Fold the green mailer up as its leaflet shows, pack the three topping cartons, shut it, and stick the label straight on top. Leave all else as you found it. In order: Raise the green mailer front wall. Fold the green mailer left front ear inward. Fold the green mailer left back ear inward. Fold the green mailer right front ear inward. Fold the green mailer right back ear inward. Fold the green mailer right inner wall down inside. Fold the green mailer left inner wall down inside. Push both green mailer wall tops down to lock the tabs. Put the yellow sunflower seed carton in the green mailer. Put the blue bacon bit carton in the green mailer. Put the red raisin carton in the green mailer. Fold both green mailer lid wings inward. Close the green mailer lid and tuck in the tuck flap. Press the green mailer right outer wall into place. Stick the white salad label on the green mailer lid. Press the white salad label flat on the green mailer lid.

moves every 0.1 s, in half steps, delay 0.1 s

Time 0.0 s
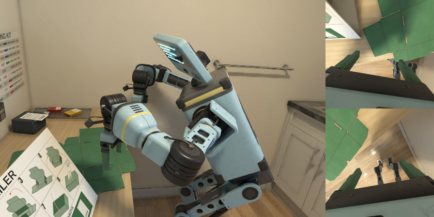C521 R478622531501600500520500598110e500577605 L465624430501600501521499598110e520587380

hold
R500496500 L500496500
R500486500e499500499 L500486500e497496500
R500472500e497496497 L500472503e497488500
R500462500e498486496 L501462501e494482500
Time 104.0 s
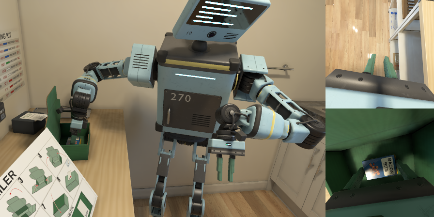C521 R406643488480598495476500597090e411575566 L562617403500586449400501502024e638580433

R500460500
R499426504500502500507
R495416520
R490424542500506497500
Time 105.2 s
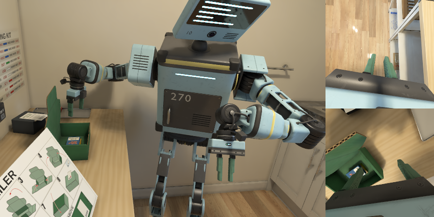C521 R397619529494600503521498598097e438579593 L562617403500586449400501502024e638580433

R463498590501532496500
R455506586503532500500
R445514582503532503500
R438518579503532505500
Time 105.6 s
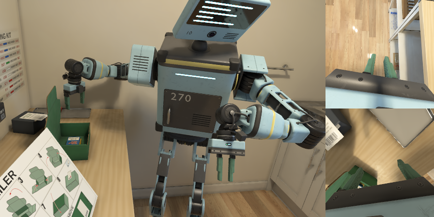C521 R387620548497600505545497589097e445579597 L562617403500586449400501502024e638580433

R433520575502532507500
R432520570502532507500
R434516559505532507500
R440514549507532507500
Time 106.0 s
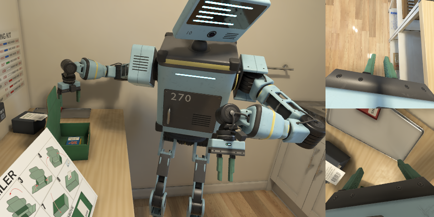C521 R373624564494600507566498575097e443579596 L562617403500586449400501502024e638580433

R440512543509532508500
R439512542509532508500
R437512540509534508500
R436512539510534506500
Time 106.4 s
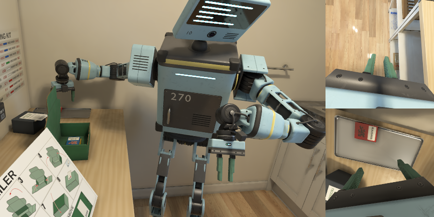C521 R361626572492599514581498559097e438579593 L562617403500586449400501502024e638580433

R434510538510532506500
R434510538509532508500
R436510539509532508500
R438508536509530508500
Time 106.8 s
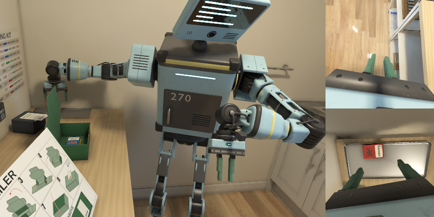C521 R345629583493597523594499533097e425577583 L562617403500586449400501502024e638580433

R460504521506520505500
hold
hold
hold
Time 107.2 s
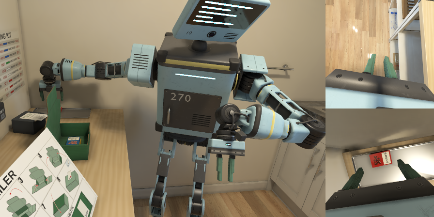C521 R340629586494596526597500524097e421576579 L562617403500586449400501502024e638580433

R499500499
hold
R499500499
hold
R499500499
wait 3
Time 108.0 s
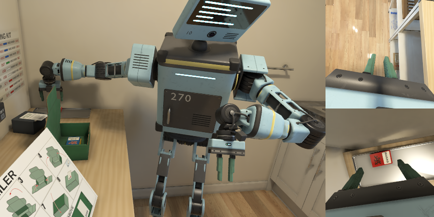C521 R340629585493596526597500525097e421576579 L562617403500586449400501502024e638580433

R500522506
R499546510500498500500e501510496
R499554513
R499552513
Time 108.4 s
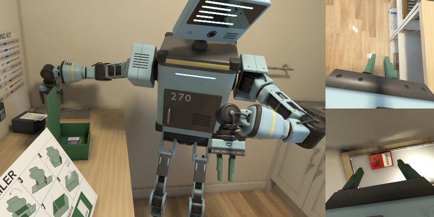C521 R340637587493596526597500525097e420578578 L562617403500586449400501502024e638580434

R501552511
R501548511500498500500
R499528507
R500508503
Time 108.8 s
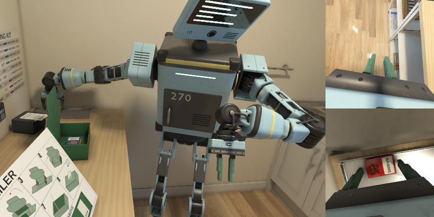C521 R340647589493596526597500526097e420582575 L562617403500586449400501502024e638580434

hold
R501500501501500501467
R500500500
hold
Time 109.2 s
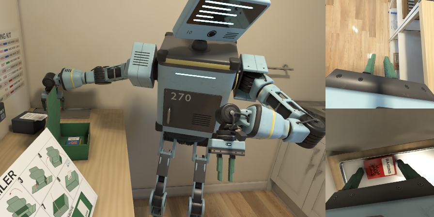C521 R340647590492596527597500526082e420582576 L562617403500586449400501502024e638580434

hold
hold
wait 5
R505464497
R512430492499498499500
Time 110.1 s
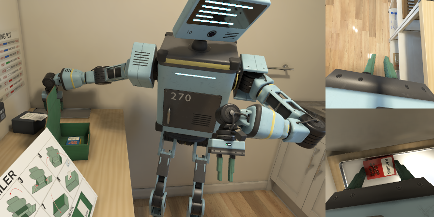C521 R340646589493596527597500526079e421581577 L562617403500586449400501502024e638580434

R529434480496488496500
R545456468494476495500
R557470457493468493500
R565476451491466492500e551500545
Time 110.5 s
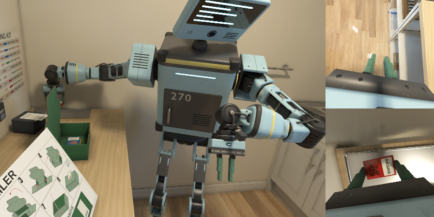C521 R347633584491597523592499538079e430579586 L562617403500586449400501502024e638580434

R568478448491464492500e549496538
R568478448491464492500
R566478447490466491500
R566478444490466491500
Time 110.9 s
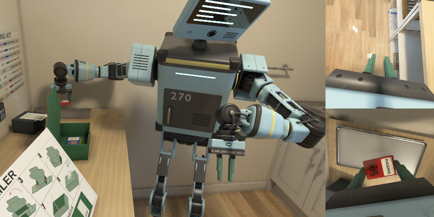C521 R362628573491598515579498562079e440578594 L562617403500586449400501502024e638580434

R566478444491464492500
R565478442493466493500
R566480435494468492500
R568478427497468492500
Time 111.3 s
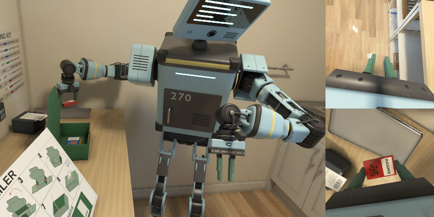C521 R377623560493600507560498580079e445579597 L562617403500586449400501502024e638580434

R568480421498466493500
R563482417498466493500
R556488413498468496500
R547494408497466500500e469500483
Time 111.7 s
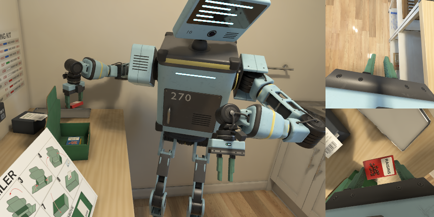C521 R391618543496600505538497593079e443579596 L562617403500586449400501502024e638580434

R537502404497466506500e461498478
R529510405498466511500
R523512402497466516500
R520514403497468516500
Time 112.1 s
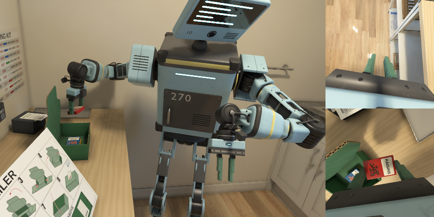C521 R399619522488599503512499599079e433579589 L562617403500586449400501502024e638580434

R521514401498468514500
R520514403498466514500
R519518407498466514500e439484443
R517526418498472511500e444478442
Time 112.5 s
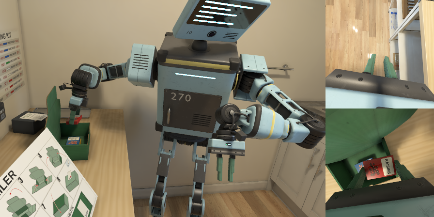C521 R403623500477597497487500599079e419577577 L562617403500586449400501502024e638580434

R515550438499482507500
R509570463
R503564481
R501544496
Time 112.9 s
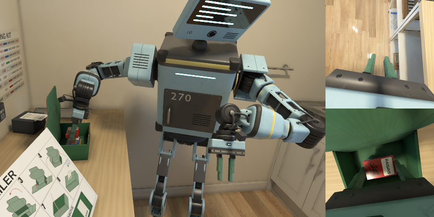C521 R406635488473596494476499597079e412575567 L562617403500586449400501502024e638580434

R500522503
R499508501
hold
hold
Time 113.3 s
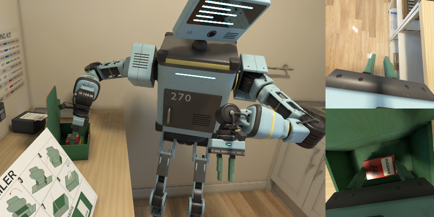C521 R406639488473596494476500597079e412575567 L562617403500586449400501502024e638580434

R500498500500500500510 L500500503503508497510
R501492501500500500508 L500498506503518494500
R503458500 L500496506504522493500
R503422500e500492508 L500496506504520493500
